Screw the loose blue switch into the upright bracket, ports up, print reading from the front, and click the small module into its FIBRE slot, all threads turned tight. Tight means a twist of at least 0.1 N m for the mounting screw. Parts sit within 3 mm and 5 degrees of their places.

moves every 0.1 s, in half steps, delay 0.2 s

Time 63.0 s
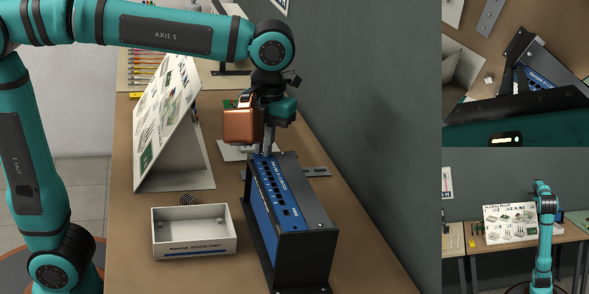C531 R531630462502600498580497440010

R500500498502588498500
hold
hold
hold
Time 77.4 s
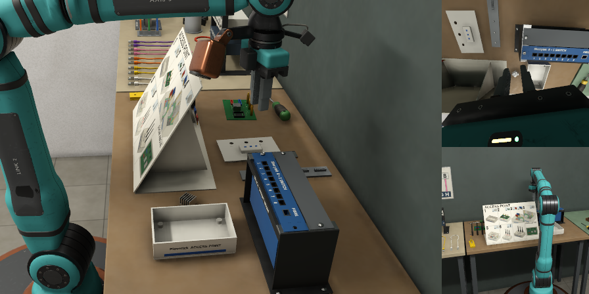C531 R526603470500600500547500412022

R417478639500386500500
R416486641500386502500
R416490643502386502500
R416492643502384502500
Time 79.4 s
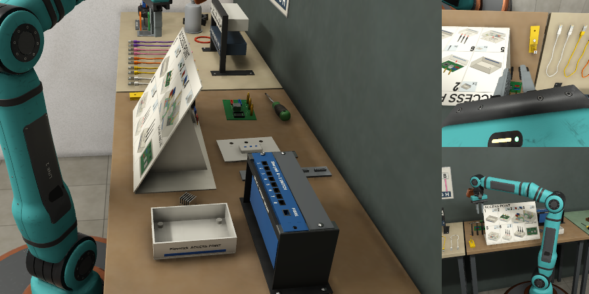C531 R461609584500600499457501590022

R462636560502470502500
R467622552502476502500
R477596534500484500500
R484568518500490500500
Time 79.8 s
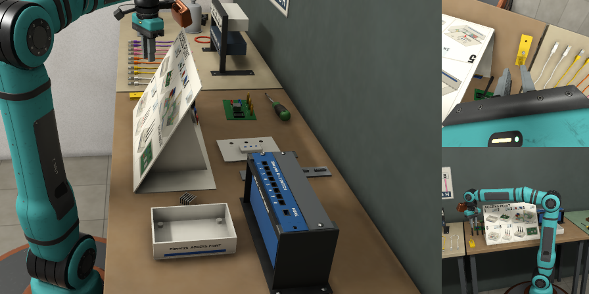C531 R454633596500600500439501579022

R493538507
hold
hold
hold
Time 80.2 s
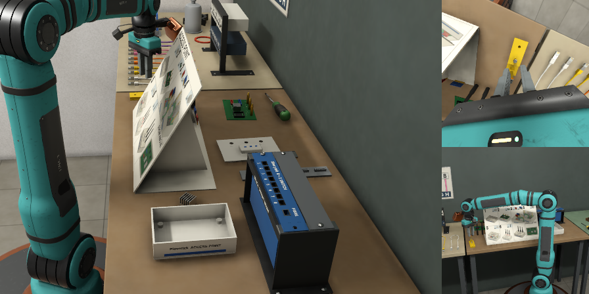C531 R451647601500600499433501574022

hold
hold
R498498498
hold
R500498496
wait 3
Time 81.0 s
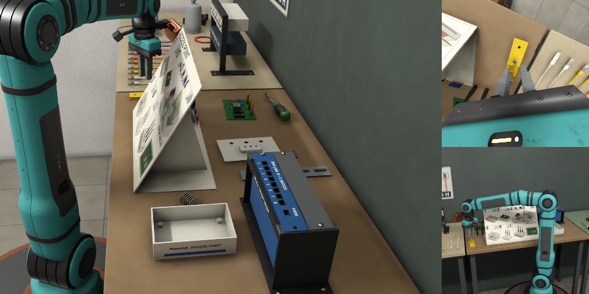C531 R451647601500600500433500574022

R498498500
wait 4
R498512498
R498528498
R498548498502502500500
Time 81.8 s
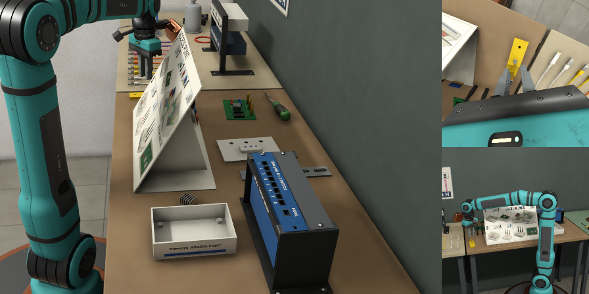C531 R451647601500600500433500574022

R498558498
R498554498
R498542498
R498524500
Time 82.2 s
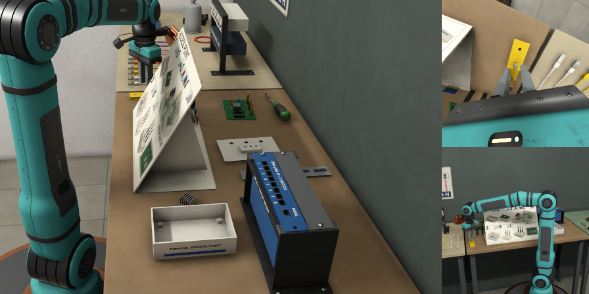C531 R451654601500600500433500575022

hold
hold
R498498498
hold
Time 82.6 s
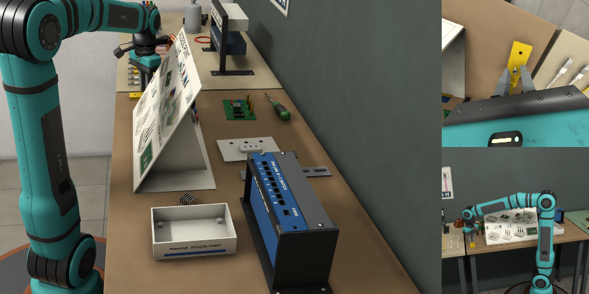C531 R451660601500600500433500575022

R498498498500500500478
hold
hold
hold
hold
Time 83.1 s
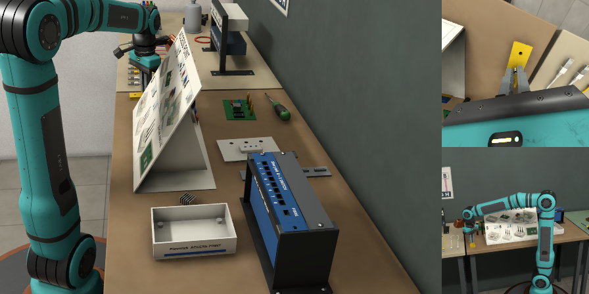C531 R451660601500600500433500575010

hold
R498480500
R498456498
R499420490500498500500
R500392478500492500500
R501372452500482500500
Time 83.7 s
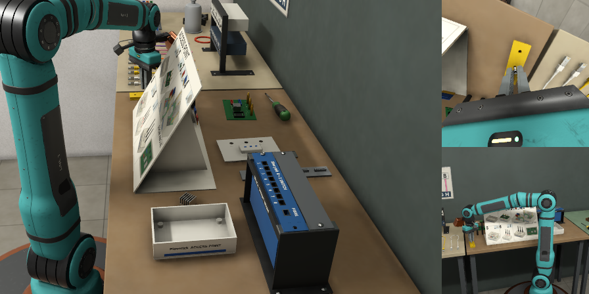C531 R451656601500600500433500575010

R503370425500470500500
R503384393498458500500
R503404371498448500500
R506424355498442498500
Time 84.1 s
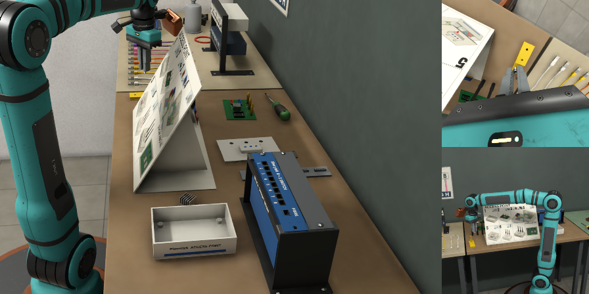C531 R452635592500600501425499566010

R505436347500440500500
R505442345500438500500
R505444345500438500500
R505444345498436498500
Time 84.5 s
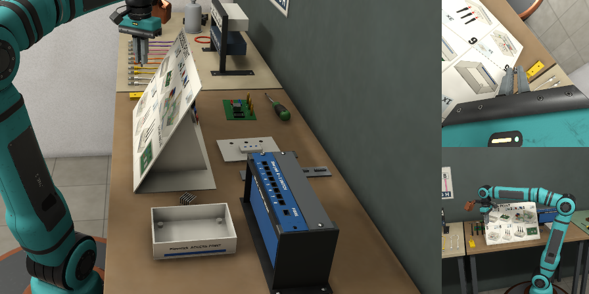C531 R453621564500600501405499532010

R507444345498438498500
R507444345498438498500
R509448346498440500500
R510456360498446500500
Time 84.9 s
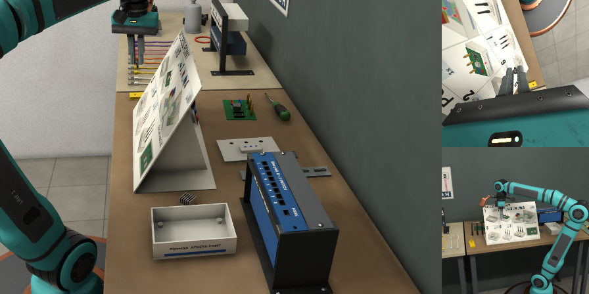C531 R454613541500600501400500500010

R514466376498454500500
R519476390496462498500
R524486399496470498500
R527494407496476498500
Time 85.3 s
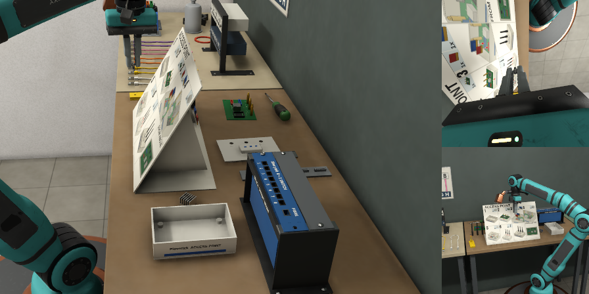C531 R456605517499600502405500468010

R529498413498478498500
R532502416498480498500
R536508418498484500500
R540514420496488500500
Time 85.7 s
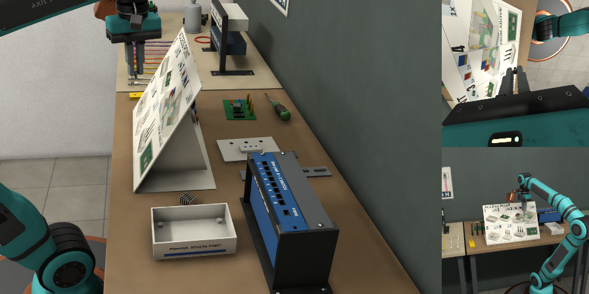C531 R460604500500600501411501454010

R542518419496488500500
R548522417496490498500
R554528414498492498500
R559532412
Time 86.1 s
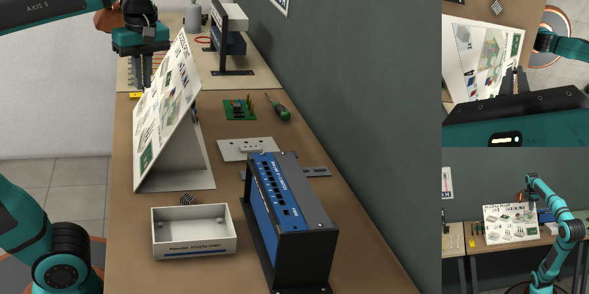C531 R466606486500600501416500446010

R565536405498496500500
R572540398498496500500
R581542389496494500500
R593540382496494500500
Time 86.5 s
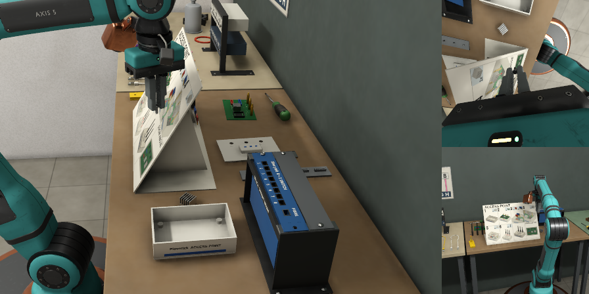C531 R476612471500600501418501443010

R600536375
R608530373498496500500
R612524374498496500500
R616516376498494498500
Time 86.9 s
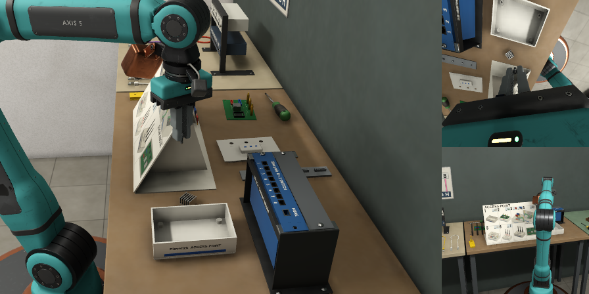C531 R491618451500600501420500440010

R619510380
R621502383498496498500
R623498385498496500500
R623498385498496500500
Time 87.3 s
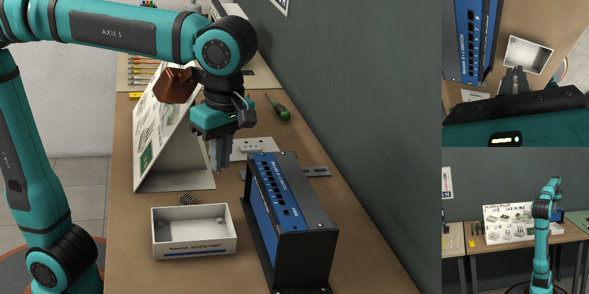C531 R513621428500600501423500437010

R616498392498496500500
R603498405
R579504428500496498500
R552516453
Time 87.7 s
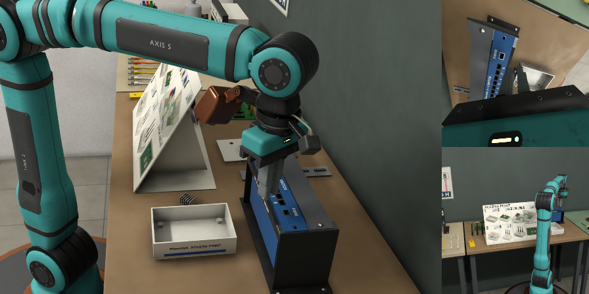C531 R531620411499600501424500435010

R526520475
hold
R502504498
R500500500
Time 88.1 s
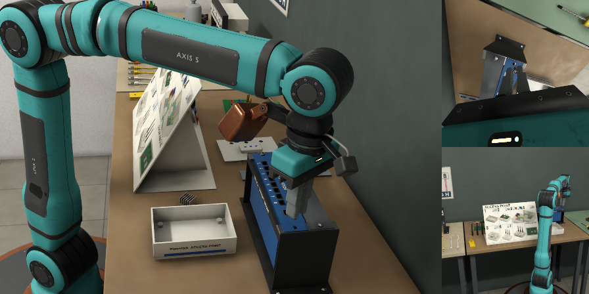C531 R539623403500600501425500433010

hold
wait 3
R498498504
hold
hold
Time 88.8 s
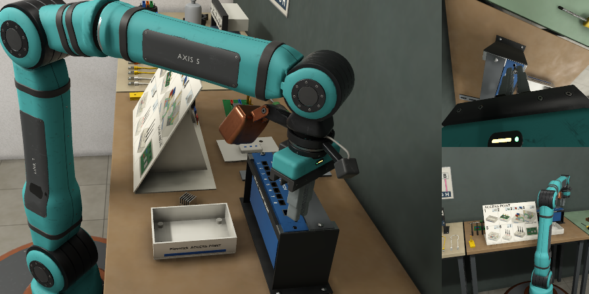C531 R540623403500600501425500434010

hold
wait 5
R498502502
R500508502
R500512502
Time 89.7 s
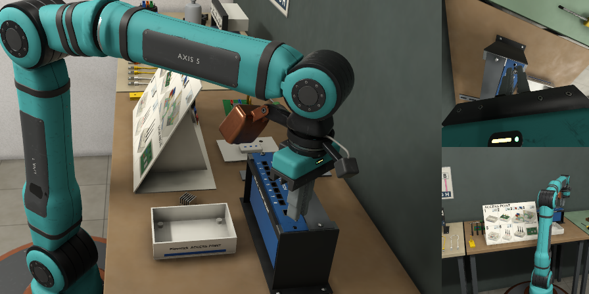C531 R540624403500600501425500434010

R498512500
R498512500
R498512500
R498512502
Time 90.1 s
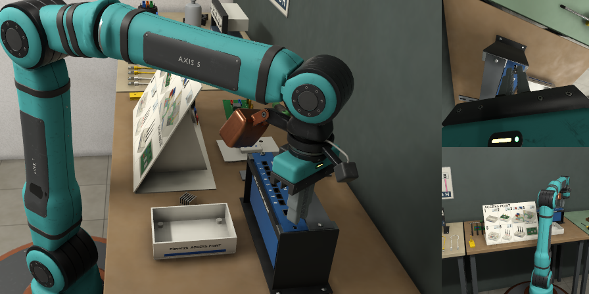C531 R540626403500600501425500434010

R498512502
R498512500
R498510500
R498508500
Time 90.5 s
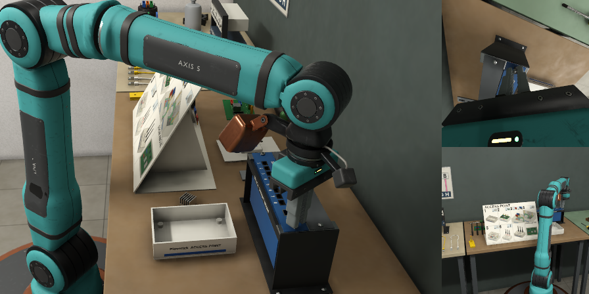C531 R540628404500600500425500434010

hold
hold
hold
R498500500498516500500
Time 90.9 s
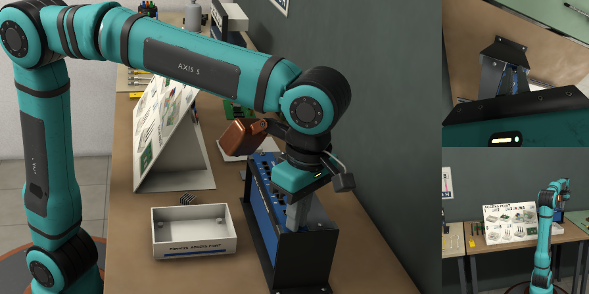C531 R540630403500600501425501434010

R498500500498536500500
R498500500500572500500
R496498500500600500500
R496498500500620500500
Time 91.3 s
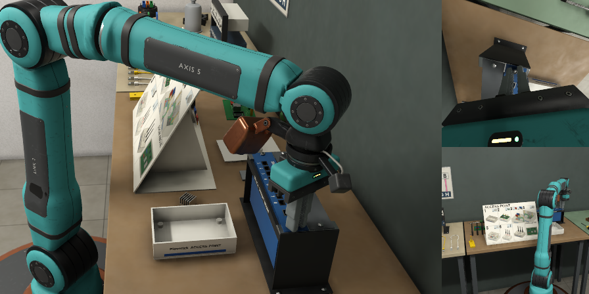C531 R540630404500600500418500443010

R496498500500628500500
R496498500500630500500
R496498500500632500500
R496498500500632500500
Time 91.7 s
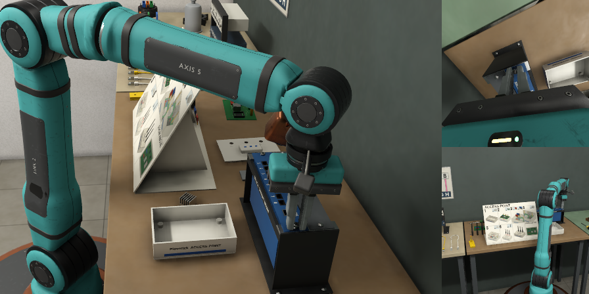C531 R540630404500600500400500510010

R496498500500632500500
R496498500500630500500
R496498500500630500500
R496498500498630500500
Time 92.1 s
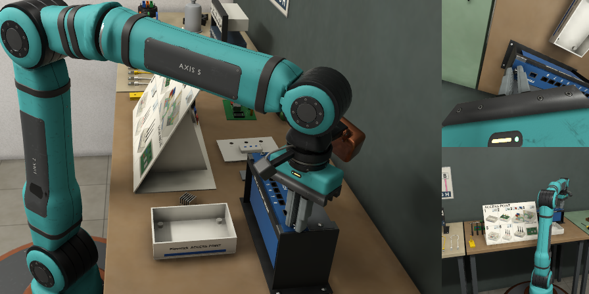C531 R540630404500600500437500577010

R496498500498632500500
R496498500498632500500
R496498500500630500500
R496498500500630500500
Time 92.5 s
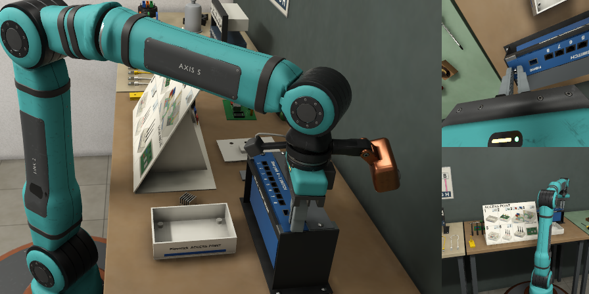C531 R540630404500600500509500600010

R496496500498630500500
R496496500498632500500
R496496500498630502500
R496496500500630502500
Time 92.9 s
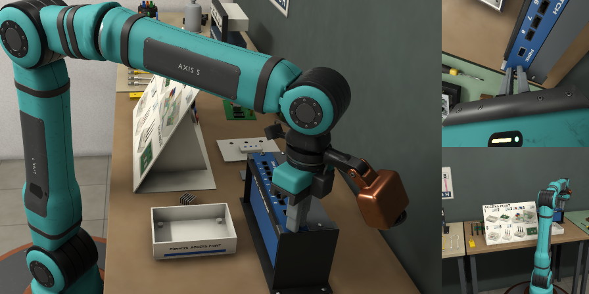C531 R540630404500600500576499564010

R496496500500630502500
R496496500500632500500
R496496500500632500500
R496496500500632502500
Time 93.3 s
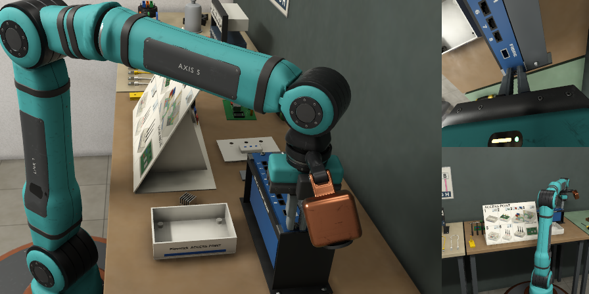C531 R540630404500600500600500492010

R496496500500630502500
R496496500500630502500
R496496500500630502500
R496496500500632500500
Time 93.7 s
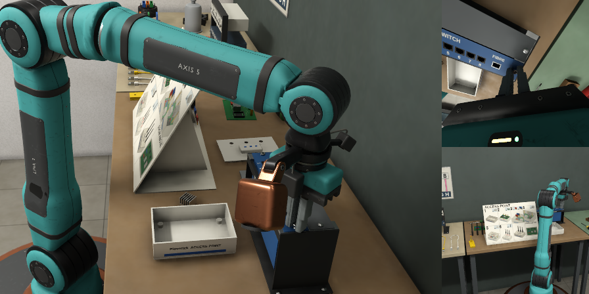C531 R540630404501600500558500418010

R496496500500624500500
R496496500500588500500
hold
hold
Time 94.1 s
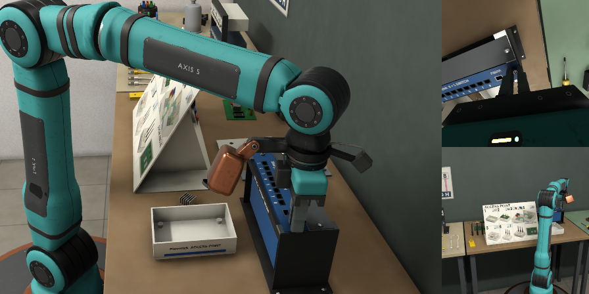C531 R540630404501600499495499400010

hold
hold
R498498500500500500500
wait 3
R498496500500500500510
R496496500500492500507
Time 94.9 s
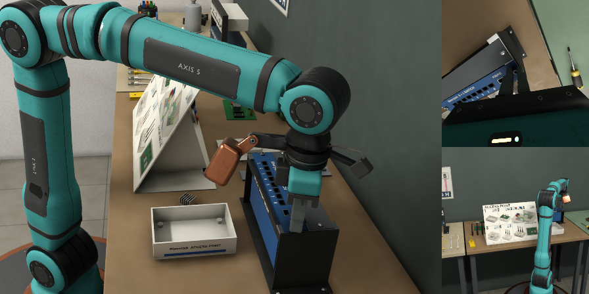C531 R540630404500600500483500401010

R496496500500454500500
R496498500500410500500
R498498500500376500500
R498498500500364500500
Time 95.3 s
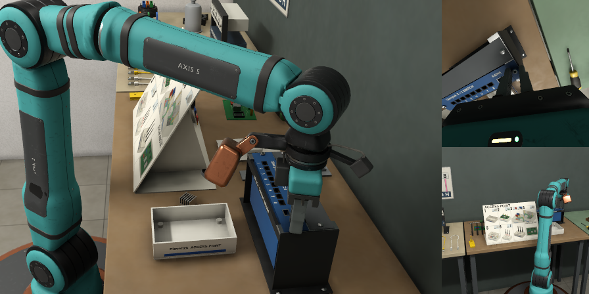C531 R540630403500600500490500400017

R500498502500362500500
R498498502500362500500
R498498502500362500500
R498498500500362500500
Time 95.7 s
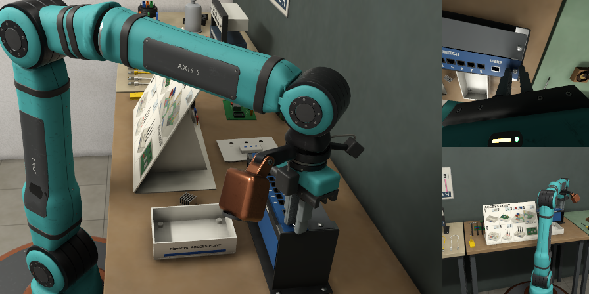C531 R540630403500600500562500421017

R498498500500362500500
R498498500500362498500
R498498502500362498500
R498496502500362498500
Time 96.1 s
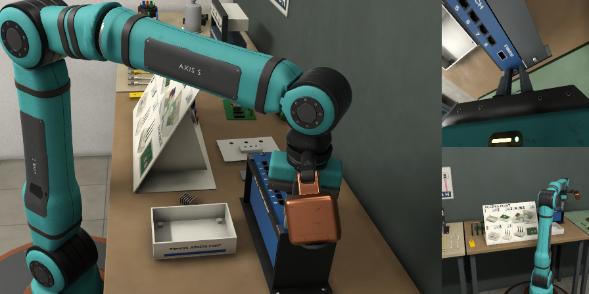C531 R540630403499600501600501492017

R498496500500362498500
R498498500500362500500
R498498500500362500500
R498498500500362500500
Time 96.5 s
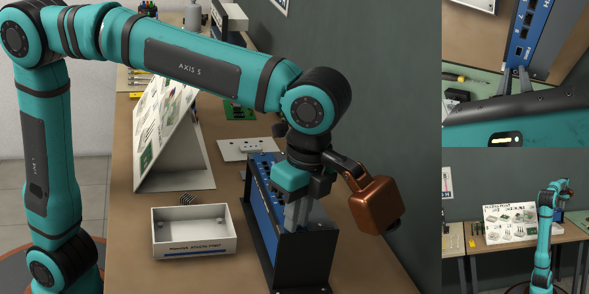C531 R540630404500600500573500568017

R498498500500362500500
R498498500502362500500
R498498500502362500500
R498498500502362500500
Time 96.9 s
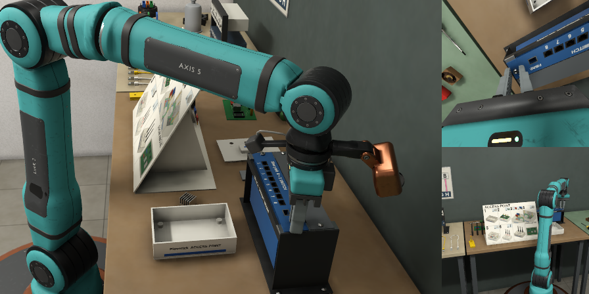C531 R540630403500600500499500600017

R498498500500362500500
R498498502500362500500
R498498502500362500500
R498496502500368500500
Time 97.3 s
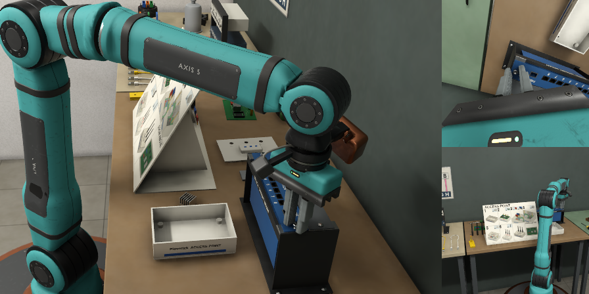C531 R540630403500600500426500567017

R498496500500392500500
R500494502500424502483
R500496502500460502500
R500496502500490502500
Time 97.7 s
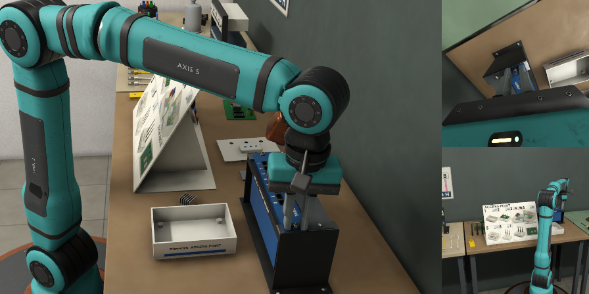C531 R540630404501600500400501496017

R498496500500540500500
R498496500500586500500
R498496500500618500500
R498496500500628500500
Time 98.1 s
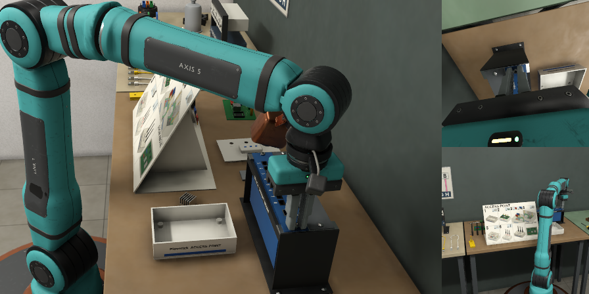C531 R540630404500600500401500484010

R498496502500630498500
R498496502500630498500
R498496502500632498500
R498496500500632498500
